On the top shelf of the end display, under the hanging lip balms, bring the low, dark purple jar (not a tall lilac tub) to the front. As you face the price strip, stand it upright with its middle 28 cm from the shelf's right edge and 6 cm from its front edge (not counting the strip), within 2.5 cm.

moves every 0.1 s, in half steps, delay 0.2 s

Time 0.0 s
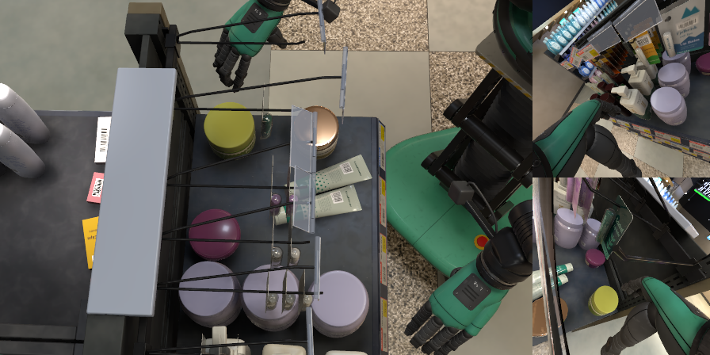C571 R488774397500600500425500433096t515488623i521606624m504606625r487607622l472604602e525776478 L556760286500600500574500567096t515512623i521394624m504394625r487393622l472396602e647757301

hold
Rt500499499i500502499
Rt500492497i500509496m500505498r500503499
Rt499485492i500515492m500514492r500509495l499505497
Rt501480487i500522485m500517489r500515490l499511492
Rt501483487m500515488r500517488l498518484
Rt499490491i500511490l499514487
Rt500495495i500505494m500508493r500508494
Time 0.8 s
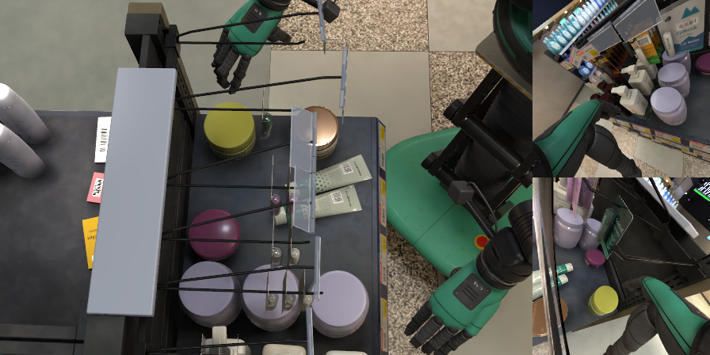C571 R488774397500600500425500433096t515472614i521622616m504621617r487618615l471612597e525776478 L556760287500600500574500567096t515512623i521394624m504394625r487393622l472396602e647757301

Rt500498497r500506495l499504495
Rt500501500i500499500m500501499r500502498l500501499
R507510495494496499500t500507506i500491507m500492507r500494505l502495505
R516528486488490496500t500512510i500488510m500488510r500488509
R532544474479484493500i500492507m500492507r500492506l501497503
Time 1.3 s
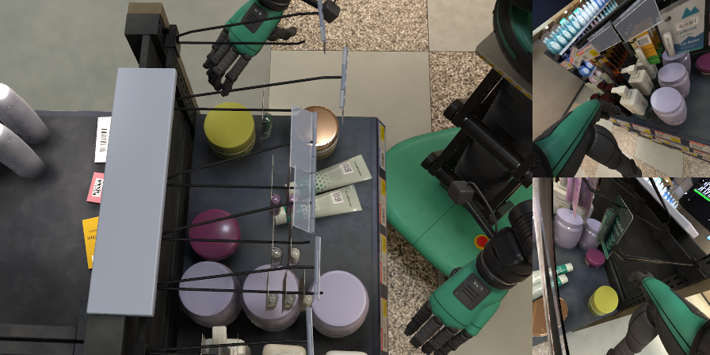C571 R488774397500600500425500433096t515464607i521629608m504630609r487630606l470623586e525776478 L556760287500600500574500567096t515512623i521394624m504394625r487393622l472396602e647757301

R547556462471480490500t500505503i500498501m500499500r500495503l501497503
R559560453468478486500t500495497i500497502m500498502r500498502l500499501
R564560444468478484500t500497498m500497502l500497503
R561558434470482484500t500499500l500497503
R556558425470484486500t500503502
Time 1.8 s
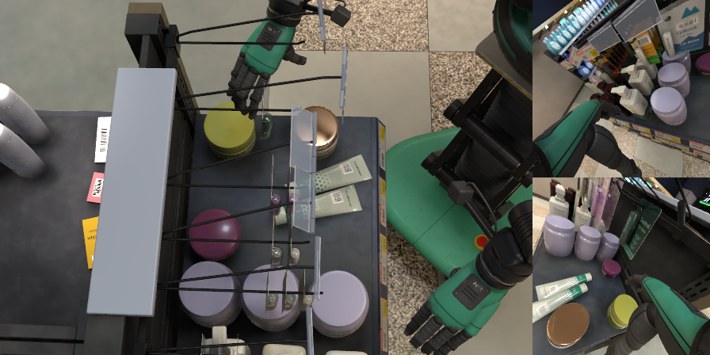C571 R499787387509597480437490423096t515473614i521618616m504620617r487619614l472617592e531780489 L556760287500600500574500567096t515512623i521394624m504394625r487393622l472396602e647757301

R557554421470488486500t500504502
R559548421472492486500t500508503i500496502m500497501
R561540419470496486500t500501501i500501500m501500500
R564534418468500486500t500500501i500501499m500501499
R562530417467508488500
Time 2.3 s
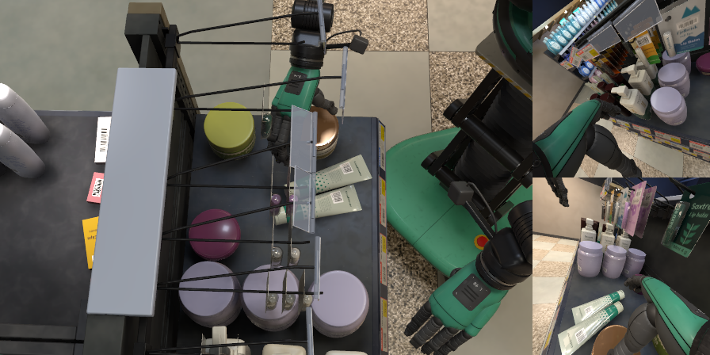C571 R513799369523588460444478420096t515477617i521616618m504617619r487618615l472614595e533790487 L556761286500600500574500567096t515512623i521394624m504394625r487393622l472396602e647757301

R555524419469514488500m500501500
R542518425471520488500
R529510433473526488500t500500499
R515506446477532489500
R506502456481538491500
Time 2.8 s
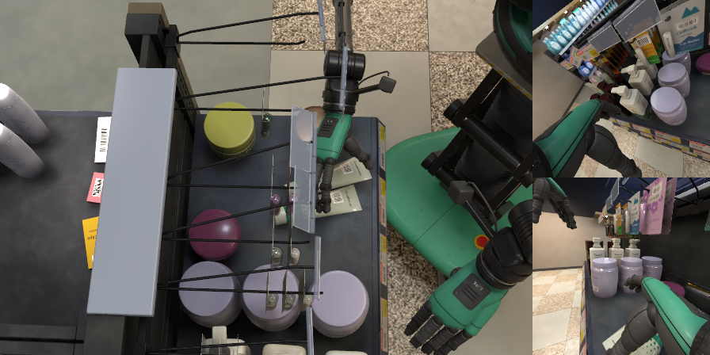C571 R528805347528571435435465433096t515477618i521616617m504618619r487618615l472614595e538809475 L556760286500600500574500567096t515512623i521394624m504394625r487393622l472396602e647757301

R495500465485542492500
R486496470487546492500
R475496476487550492500
R466498479489552490500
R458498484493552491500e552520426
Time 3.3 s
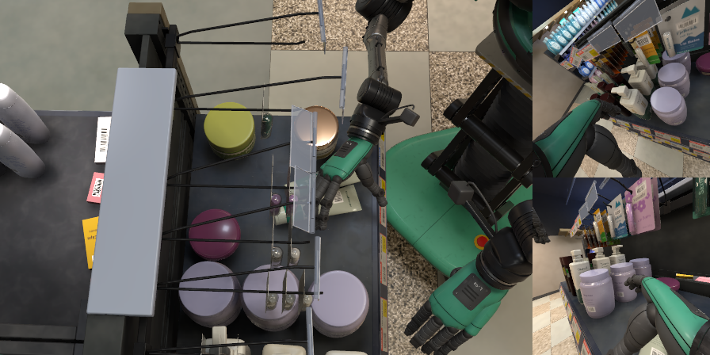C571 R528805336509556418415462464096t515477617i521616617m504618619r487618615l472614595e555829458 L556760287500600500574500567096t515512623i521394624m504394625r487393622l472396602e647757301

R453498488495552491500e517500436
R445498491495554491500e490486442
R437500490495554491500e473476442
R429502490497552492500e459466442
R420506491497552492500e447454444
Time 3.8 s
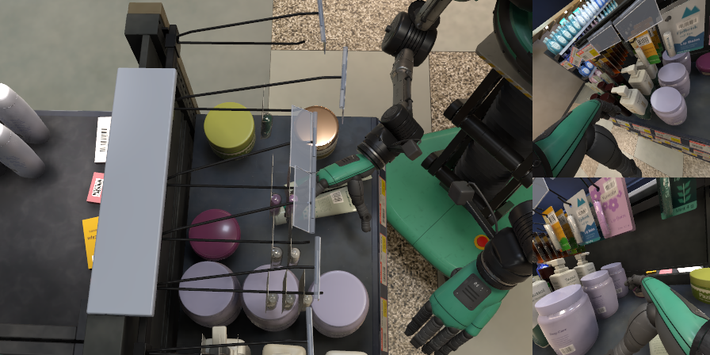C571 R516805332475551418405469509096t515477617i521616617m504618619r487618615l472614595e565833440 L556760286500600500574500567096t515512623i521394624m504394625r487393622l472396602e647757301

R414510493497550492500e438444447
R408514494497548494500e438436449
R414516496499540494500e456444454
R430512499499530496500e479460459
R458510498498518498500
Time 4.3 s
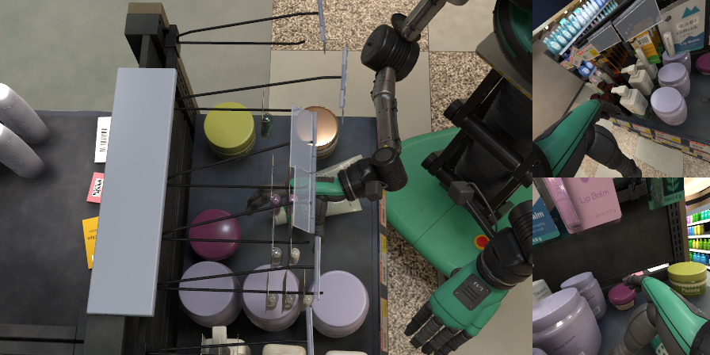C571 R494807330444551434418476551096t515477617i521616617m504618619r487618615l472614595e552821426 L556761286500600500574500567096t515512623i521394624m504394625r487393622l472396602e647757301

R484504500
R498500502500502500500
hold
hold
R502500500500506498500
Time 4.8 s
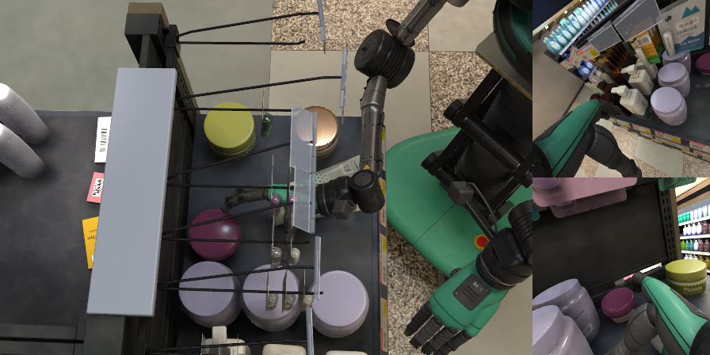C571 R483809330436551443426478564096t515477617i521616617m504618619r487618615l472614595e549815420 L556760286500600500574500567096t515512623i521394624m504394625r487393622l472396602e647757301

R502500502502514498500
R499500504502522498500
R495504505504526497500
R481508504503530496500
R462516499503530494500
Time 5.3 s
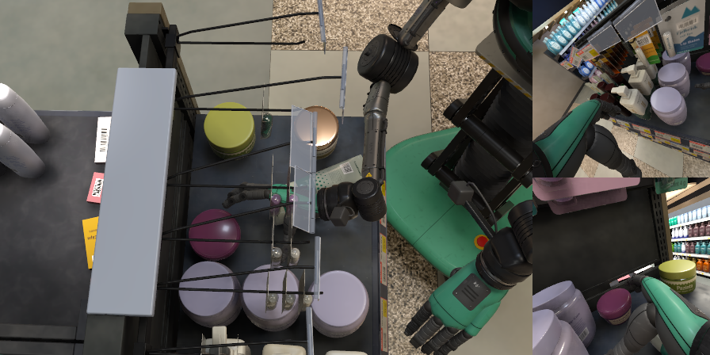C571 R483810331431553451433479571096t515477617i521616617m504618619r487618615l472614595e551814416 L556760286500600500574500567096t515512623i521394624m504394625r487393622l472396602e647757301

R448518495501524494500e494444451
R443518490499516496500e485436462
R444516493498510498500e484438472
R452512498498504498500i500501500m500499501r500498501l500499501e487450480
R464508501499502496500t500506503i500495503m500493504r500492504l500494504e492464487
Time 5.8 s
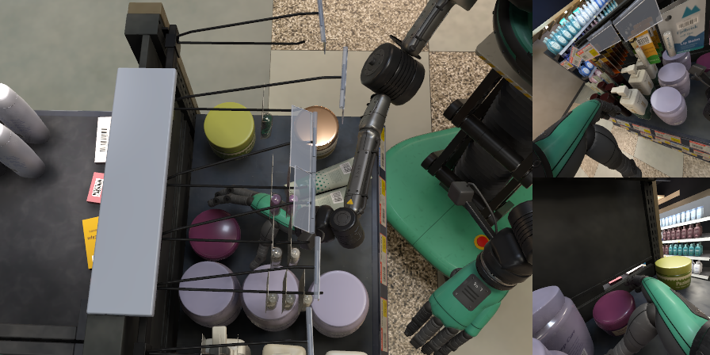C571 R470815330424556467449481584096t515477617i521616617m504618619r487618615l472614595e550798403 L556761286500600500574500567096t515512623i521394624m504394625r487393622l472396602e647757301

R473506502t500511507i500489507m500488506r500487506l500490508e495472491
R484504500498500498500t500511506i500488507m500487505r500488505l500490507e497484494
Ri500488505m500488503r500489503l500490506e498492498
Rt500508503i500487503m500489501r500490501l500493504
Rt500510502i500490501m500499500r500488500l500494503
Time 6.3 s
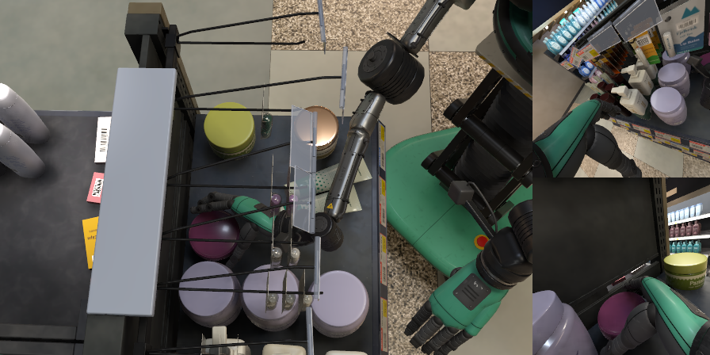C571 R463817330425557467450483585096t515488623i521605624m504604625r487604621l472603603e549792400 L556761286500600500574500567096t515512623i521394624m504394625r487393622l472396602e647757301

Rt500504501i500498501m499500500r500496500l500498501
Rt500514503i499494502m500498500
R500500502t500522504i499488503m500494501r501499500
Rt501523504i499487503m500493501r501496500
Rt501525503i499483501m500489500l500499501
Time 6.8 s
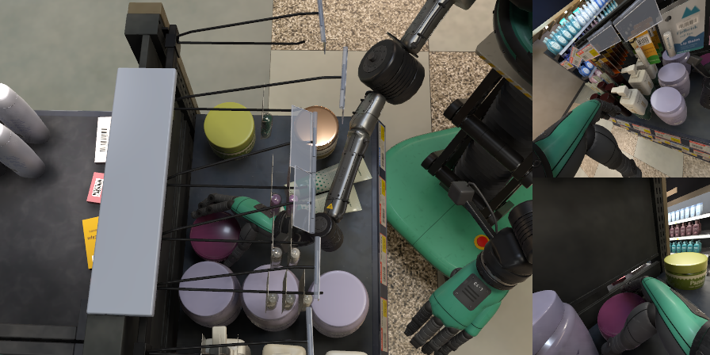C571 R464816330425557467450483585095t515492624i521601626m504602625r487598622l472597606e549792400 L556760286500600500574500567096t515512623i521394624m504394625r487393622l472396602e647757301

Ri499482501m500488500r501495501l501496502
Rt500523503r501494501
hold
hold
Rt498523503i497488501m501488500
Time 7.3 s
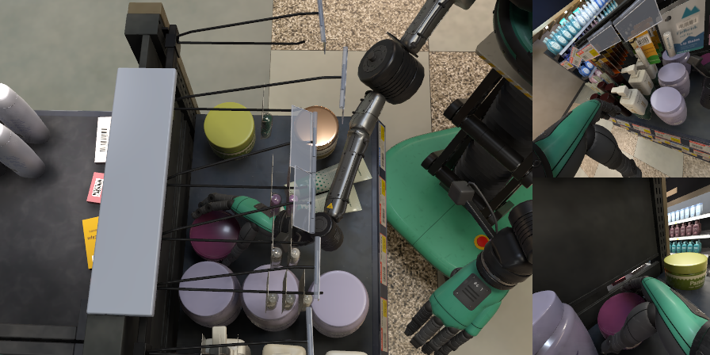C571 R464816330425557467450483585090t516494625i523596626m503602625r486597622l473594608e549792401 L556760286500600500574500567096t515512623i521394624m504394625r487393622l472396602e647757301

R502500500
R510494497
R523488495500502500500
R543484494t497520502m502486500r503494501e495508507
R565478495500500500500
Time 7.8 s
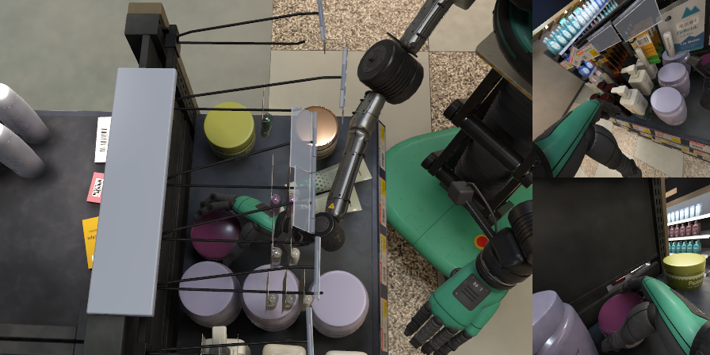C571 R465816330425557467450483585087t516496625i522594626m503603625r486599622l473594608e549793401 L556761286500600500574500567096t515512623i521394624m504394625r487393622l472396602e647757301

R581466501500494500500i498492501m501484500r504493501
R588450506500490500500i498496500
R589444510500484500500i499502500m500483500
R589450510500476500500
R592470504500470500500e486532543
